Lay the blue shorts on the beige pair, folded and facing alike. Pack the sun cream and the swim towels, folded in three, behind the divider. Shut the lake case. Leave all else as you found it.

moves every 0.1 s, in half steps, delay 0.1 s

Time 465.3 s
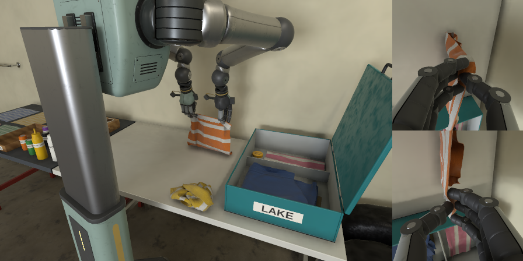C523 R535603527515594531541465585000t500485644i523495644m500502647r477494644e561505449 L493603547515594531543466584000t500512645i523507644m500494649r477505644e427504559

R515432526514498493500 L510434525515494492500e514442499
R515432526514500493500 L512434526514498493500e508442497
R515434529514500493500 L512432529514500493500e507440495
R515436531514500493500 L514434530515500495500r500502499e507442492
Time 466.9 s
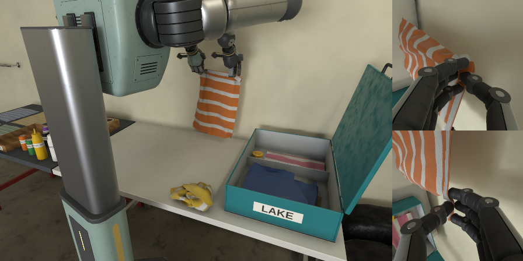C523 R550553556529572563531431565000t500485644i523496644m500502648r477494644e563484447 L507553576529572562531431565000t500512645i523507644m500494649r477505644e426468555

hold
hold
hold
hold
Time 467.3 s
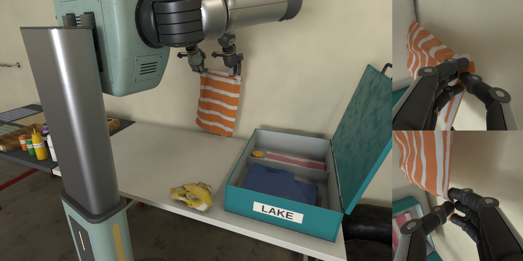C523 R550553556529572563530431565000t500485644i523496644m500502648r477494644e563484447 L507553576529572563531431565000t500512645i523507644m500494649r477505644e426467554

hold
hold
hold
hold
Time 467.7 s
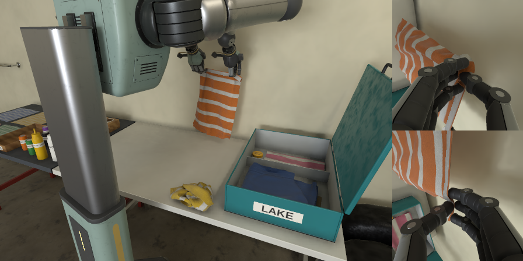C523 R550553556529572563531431565000t500485644i523496644m500502648r477494644e563484447 L507553576529572563531431565000t500512645i523507644m500494649r477505644e426467554

hold
hold
R498498499
hold
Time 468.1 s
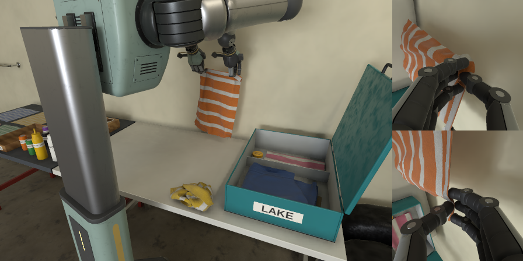C523 R550553556529572563531431565000t500485644i523496644m500502648r477494644e563484447 L507553576529572563531431565000t500512645i523507644m500494649r477505644e426467554

hold
hold
hold
hold
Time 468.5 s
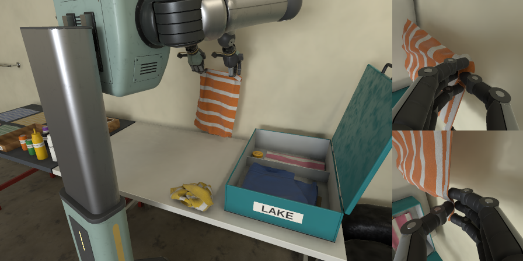C523 R550553556529572563531431565000t500485644i523496644m500502648r477494644e563484447 L507553576529572563531431565000t500512645i523507644m500494649r477505644e426467554

hold
hold
hold
hold
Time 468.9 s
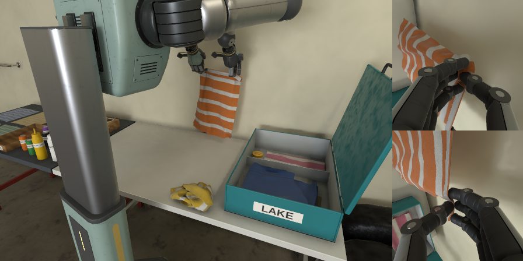C523 R550553556529572563531431565000t500485644i523496644m500502648r477494644e563484447 L507553576529572563531431565000t500512645i523507644m500494649r477505644e426467554

hold
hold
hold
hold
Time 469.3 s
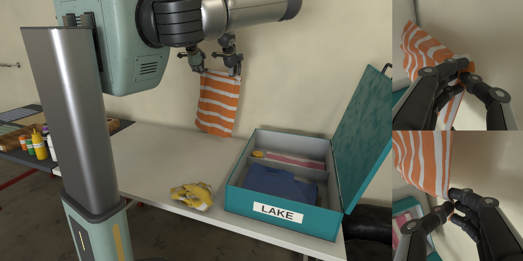C523 R550553556529572563531431565000t500485644i523496644m500502648r477494644e563484447 L507553576529572563531431565000t500512645i523507644m500494649r477505644e426467554

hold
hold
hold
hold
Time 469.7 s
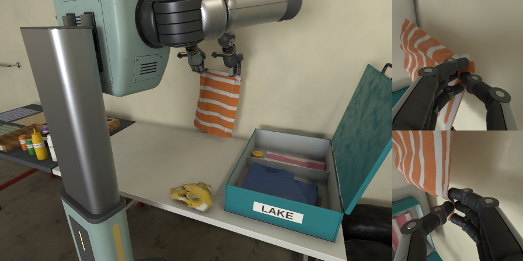C523 R550553556529572563531431565000t500485644i523496644m500502648r477494644e563484447 L507553576529572563531431565000t500512645i523507644m500494649r477505644e426467554

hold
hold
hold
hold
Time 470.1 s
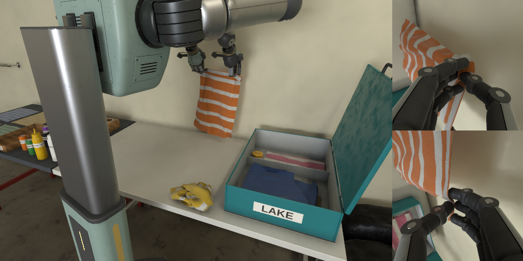C523 R550553556529572563531431565000t500485644i523496644m500502648r477494644e563484447 L507553576529572563531431565000t500512645i523507644m500494649r477505644e426467554

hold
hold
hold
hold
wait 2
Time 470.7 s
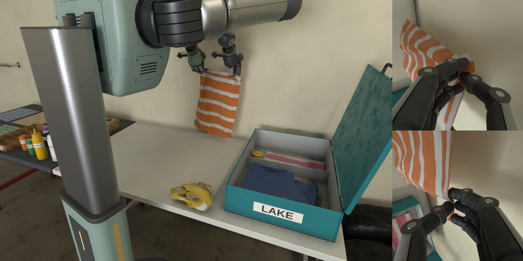C523 R550553556529572563531431565000t500485644i523496644m500502648r477494644e563484447 L507553576529572563531431565000t500512645i523507644m500494649r477505644e426467554

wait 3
R503512505 L502512507
R507528514 L504528517
R510544519e491522519 L506544521
R510550519 L504550522
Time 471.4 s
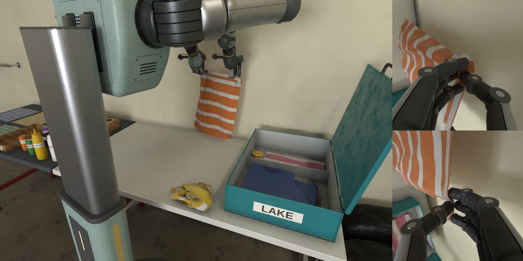C523 R550556558529572563531431565000t500485644i523496644m500502648r477494644e562486448 L508556578529572563531431565000t500512645i523507644m500494649r477505644e426469555

R503556503496500502500 L499554507496500502500
R495558485490500505500 L491558489490500505500e510528503
R489554472488500505500 L485556474488500505500
R486552467488500505500 L483554467488500505500
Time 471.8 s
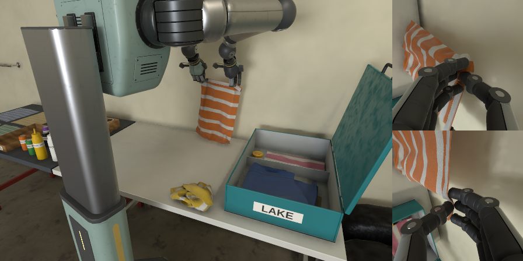C523 R551568560528575560532434568000t500485644i523496645m500502648r477494644e561491451 L508568580528575560532434568000t500512645i523507644m500494649r477505644e428476556

R483552462488500505500 L480550462488500505500
R483548459488500505500e502514501 L479546460488500505500
R481546455488500505500 L478546458488500505500
R480544453489500504500 L478546455489500504500
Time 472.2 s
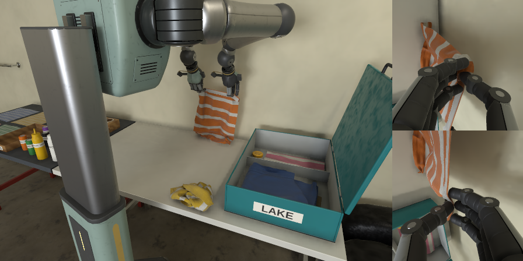C523 R548580552525581553535442573000t500485644i523496645m500502648r477494644e561495451 L504580572525581553535442574000t500512645i523507644m500494649r477505644e429481557

R482544453489500504500 L478546455490500505500
R481544452488500505500 L478544455489500506500
R481544455488500505500 L478544455488500505500
R480544456490500505500e498516499 L477544456488500505500
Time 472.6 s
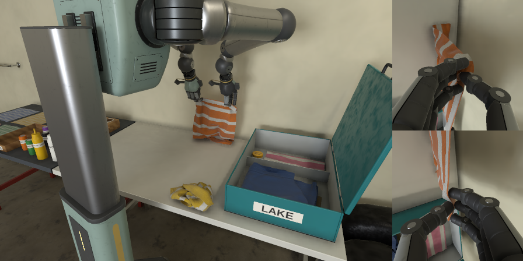C523 R543590542522586546537449578000t500485644i523496645m500502648r477494644e562500449 L500590562522586546537449578000t500512645i523507644m500494649r477505644e430487557

R478544455490500505500 L476544458489500506500
R481542455488498505500 L477544456490500505500e513526498
R481544452488498505500 L477546454489500504500e510524498
R480544453489500504500 L477544456488500505500e506526500
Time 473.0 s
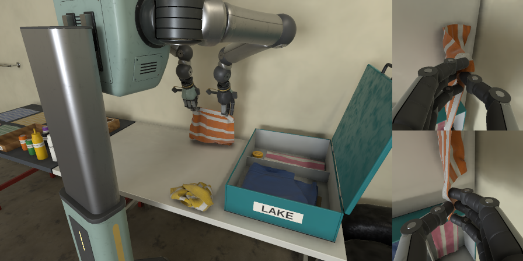C523 R539600533518590539538457582000t500485644i523496645m500502648r477494644e562503448 L496600553518590539539457582000t500512645i523507644m500494649r477505644e432492557

R481544455489500504500 L477542456489500506500
R478544455488500505500 L475544455489498506500
R481542455489500506500 L477544456490498505500
R480544453490500505500e498518496 L477544456489500504500
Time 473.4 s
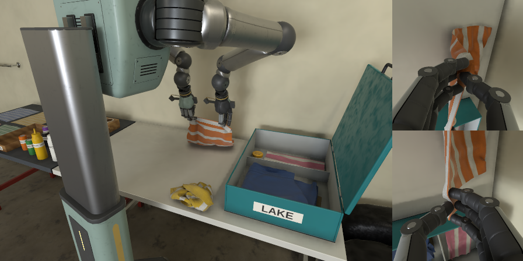C523 R535610524515594531540466585000t500485644i523496645m500502648r477494644e562509447 L491610544514594531540466585000t500512645i523507644m500494649r477505644e433498556

R480544453489500504500 L477544454489500504500
R480542453489500504500 L475544455490500505500
R480544453490500505500 L477544456489500506500
R481542455490500505500 L478544458489500506500
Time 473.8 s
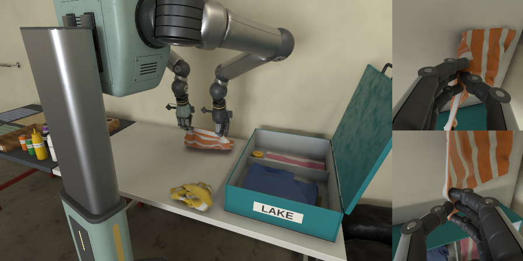C523 R530620514511597523541474587000t500485644i523497645m500502648r477494644e562513446 L487620534511596524541473587000t500512645i523507644m500494649r477505644e434506555

R481542455490500505500 L478544455490500505500
R480544453489500504500 L477544454489500504500
R480544453489498504500e492522501 L477544456489500504500
R478542455489498506500e493520499 L477544456490500505500
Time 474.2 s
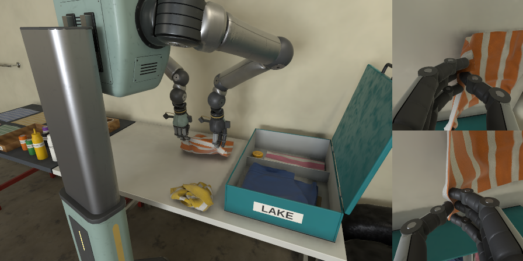C523 R526630504508598516542482589000t500485644i523497645m500502648r477494644e561519445 L482630524507598516542482589000t500512645i523507644m500494649r477505644e435514553

R480542456489500506500 L475544455490500505500
R480544453489500504500 L477544454488500505500
R480542453489500504500 L477542454488500505500
R478540452486500507500 L474540454486500507500
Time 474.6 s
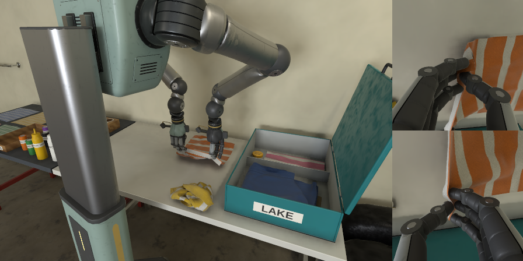C523 R521639495504600508542491590000t500485644i523497645m500502648r477494644e559525444 L478639515504600508542491590000t500512645i523507644m500494649r477505644e435521551

R480536456486500507500 L477536456488500505500e502526489
R480534459488500505500 L479534460488500505500
R483528464490498505500 L483530467490500505500
R489520472493498505500e493510502 L485522474492500503500
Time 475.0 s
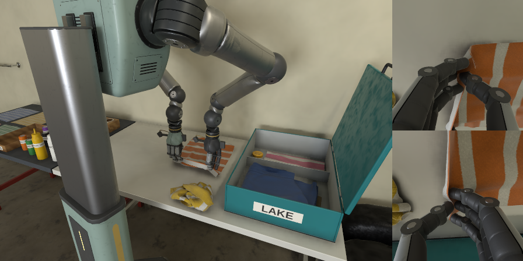C523 R517648485500600499543501590000t500485644i523497645m500502648r477494644e557531443 L473648505500600499543501590000t500512645i523507644m500494649r477505644e436528548

R493510483496500502500 L490512484
hold
hold
hold
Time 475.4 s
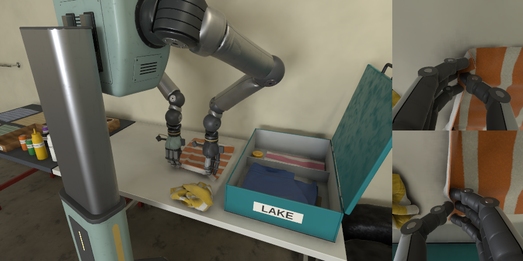C523 R515651482498600495543505590000t500485644i523497645m500502648r477494644e556532444 L472651502498600496543505590000t500512645i523507644m500494649r477505644e436531547

R500498497
hold
Rt500506497i500500499m500493496r500502500 L497498497t500490495i500497501m500510495r500499500
R498498496t500500499i500511501m500505498r500514502 L495498496t500499498i500486503m500499497r500488502
R497496495t500492501i500520502m500516500r500520503 L495498496t500510500i500480502m500485499r500476502
R497496495t500489502i500524502m500520500r500523502 L497496495t500514500i500477501m500487498r500480501
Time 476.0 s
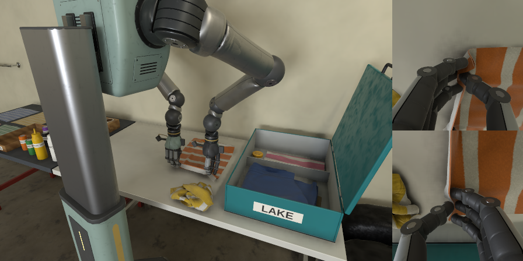C523 R515651481498600495543505590000t500486643i523499645m500504647r477497644e556532443 L472651501498600496543505590000t500511644i523503645m500493648r477502645e435531547

R497496495t500489502m500517500 L498496493t500514501m500485499r500485500
R497496495i500511500r500513500 L498496493i500486501r500489500
R497496495 L497496495
R497496495t500499500 L497496495
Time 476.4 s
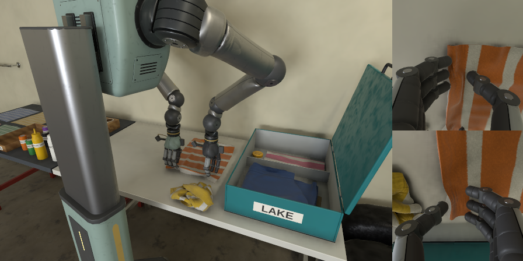C523 R515650480498600495542505590029t500476645i523522647m500522646r477519646e556532443 L471650501498600496543505590028t500524645i523481646m500479646r477481646e435531547

R497496495 L497496495
R494496495 L495496493
R494496495 L495496493
R497496495 L497498495
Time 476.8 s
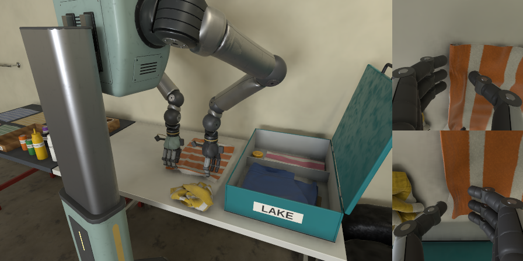C523 R514650479498600495542505590032t500475645i523524646m500524646r477524646e557532442 L471650500498600496543505590032t500526645i523476646m500476646r477476646e435531547

R498496496 L498498496
hold
L498498499
hold
hold
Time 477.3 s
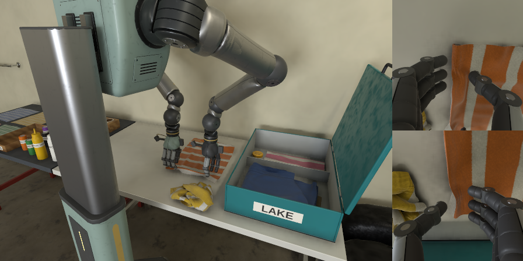C523 R514649479498600495542505590032t500475645i523524646m500524646r477524646e557532442 L470650499498600496543505590032t500526645i523476646m500476646r477476646e435531547

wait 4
R498484499 L499484502
R499468502 L499468502
R502454507503500500500 L500456506503500500500
R505450512504500498500e512468505 L502452513
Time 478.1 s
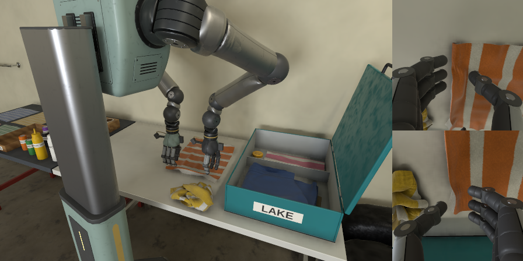C523 R514645479498600496542505590032t500475645i523524646m500524646r477524646e558530442 L470645499498600496543505590032t500526645i523476646m500476646r477476646e435529548

R509466529503498497500 L509464526503498500500
R513482546501496498500 L517482541503496500500
R515492556501496498500 L519492548501496498500
R519494558503496500500 L522494548503496497500
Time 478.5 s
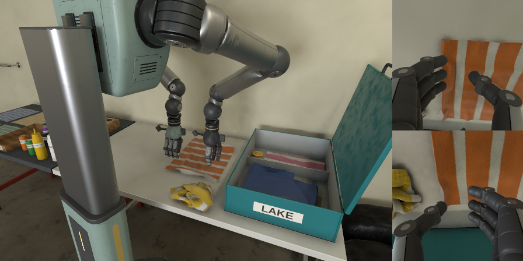C523 R517638487499600498541502591032t500475645i523524646m500524646r477524646e559525444 L473639507499600498541502591032t500526645i523476646m500476646r477476646e434523551

R517496551503496500500 L520496544503496500500e500484506
R516496546 L519496540503496500500e506486502
R511496536501498498500 L514496530
R509496529501498498500 L510496525501498498500
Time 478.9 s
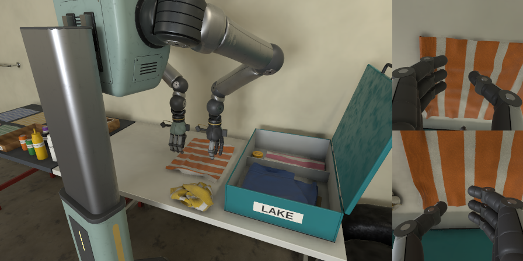C523 R521638498500600499539501592032t500475645i523524646m500524646r477524646e556524449 L478638516499600499538501592032t500526645i523476646m500476646r477476646e434520552

R504496517 L505498515
hold
hold
hold
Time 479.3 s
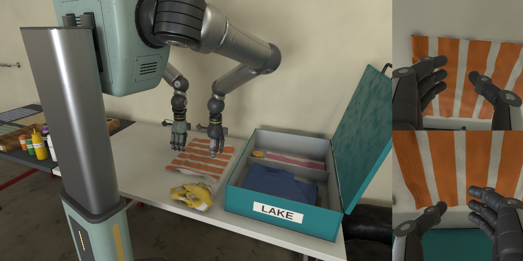C523 R522638502500600499538500592032t500475645i523524646m500524646r477524646e555524451 L479638519500600500538500593032t500526645i523476646m500476646r477476646e433519553

hold
hold
R498510499 L500508497
R498522496503500500500 L500520497
R498532496e492514503 L498532499
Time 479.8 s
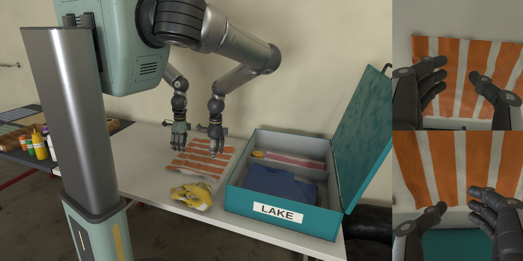C523 R522638502500600500538500592032t500475645i523524646m500524646r477524646e555524451 L479639519500600500538500593032t500526645i523476646m500476646r477476646e433520553

R501536496 L498538499499500502500
R500540497501502498500 L500540497
R498540496 L500540497498502499500
R498538496 L498538499498502499500
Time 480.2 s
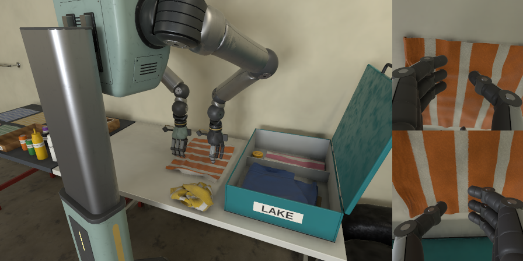C523 R522647501500600501539499592032t500475645i523524646m500524646r477524646e552528452 L479647519499600499538501593032t500526645i523476646m500476646r477476646e434525550

R498534496503500500500 L498534499
R498528496 L500528497499500502500
R498522496 L500522497
R498512496
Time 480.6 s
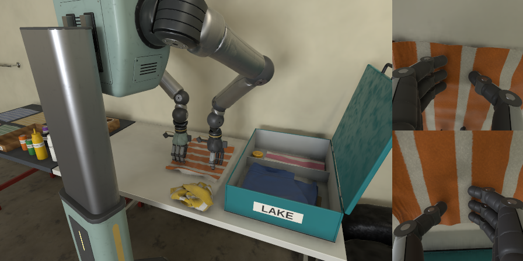C523 R522655501501600502539498592032t500475645i523524646m500524646r477524646e550533451 L479655519499600498538503592032t500526645i523476646m500476646r477476646e435530547

R500508497501502498500
Rt500498501 L498510499
Lt500497500i500501500m500501500r500501500
Lt500494499i500503500m500503500r500503500
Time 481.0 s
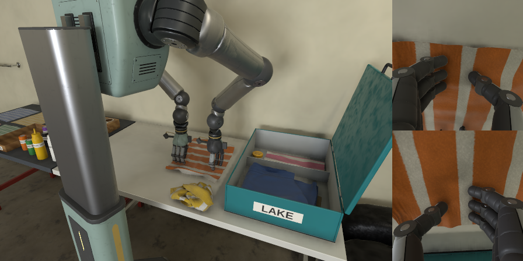C523 R522655500501600502539498592031t500476644i523524646m500524646r477524646e549534451 L479655519499600498538502592031t500525644i523476646m500476646r477476646e435531547

Rt500499501i500499500m500499500r500499500 Lt500493498i500504499
Rt500503501i500496500m500496500r500496500 Lt500489497i500506499m500505499r500505499
Lt500490497i500505499m500505499r500505499
Ri500496500m500496500r500496500 Li500505499m500505499r500505499
